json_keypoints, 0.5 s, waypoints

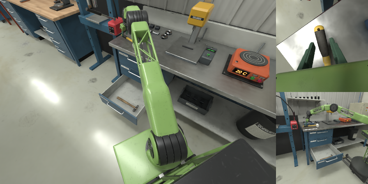R 1219 -243 623, 36 8 -93, 22 -98 0, 45. Base. Camera 7 163 1256, 54 -26 -80, -43 -90 0
{"arm": {"points": [1175.5, -252.9, 734.2, 1211.9, -211.9, 622.7, 1226.2, -275.0, 622.9]}, "base": [0.0, 0.0, 0.000]}

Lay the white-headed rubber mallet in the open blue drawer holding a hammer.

{"arm": {"points": [1185.3, -251.5, 708.7, 1221.8, -210.3, 597.3, 1236.7, -273.2, 597.7]}, "base": [0.0, -0.2, 0.000]}
